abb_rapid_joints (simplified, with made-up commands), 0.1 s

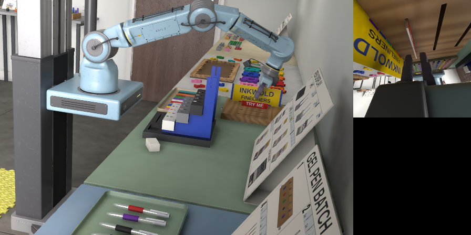R joints 1 63 23 55 -47 102 -14, 669 101 75, -34 0 -94, 0 -100 0, 15. Torso joints 471. Base. Camera 667 -1573 494, -17 93 -31, 97 21 9
MoveAbsJ [0.6,62.7,22.6,55.2,-47.2,101.7,-13.6], v10, fine, tool0;
g_MoveTo 15.2;
Set_torso [470.5];
Set_base [0.0,0.0,0.0];

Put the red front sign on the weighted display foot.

MoveAbsJ [0.5,63.9,22.5,55.4,-46.8,99.8,-12.5], v80, fine, tool0;
Set_base [0.0,-0.2,0.0];
